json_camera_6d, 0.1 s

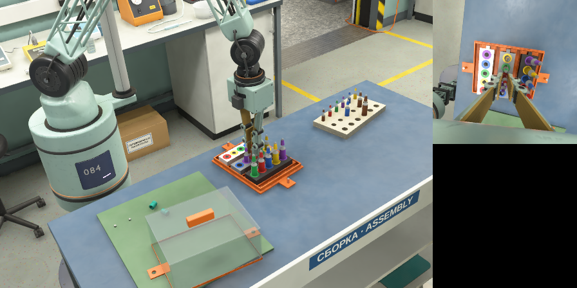R 117 11 1492, 9 82 56, 63 39 -67, 15. Base. Camera 930, -9 -82 -56
{"arm": {"position": [0.117, 0.011, 1.492], "rotation": [0.774, -0.412, 0.481, 0.627, 0.391, -0.674], "gripper": 0.015}, "base": [0.000, 0.000, 0.000]}

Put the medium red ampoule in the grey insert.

{"arm": {"position": [0.117, 0.015, 1.495], "rotation": [0.774, -0.412, 0.481, 0.627, 0.391, -0.674], "gripper": 0.011}, "base": [0.000, 0.000, 0.000]}
